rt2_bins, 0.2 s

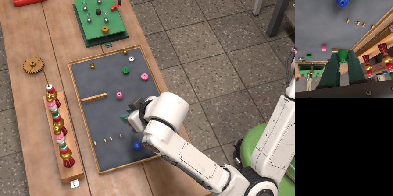R 765 -192 121, 23 -60 -77, 93 36 0, 19. Base. Camera 996 369 1095, -26 -50 -83, -89 46 0

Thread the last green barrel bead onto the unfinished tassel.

0 142 107 144 129 129 156 211 128 128 128
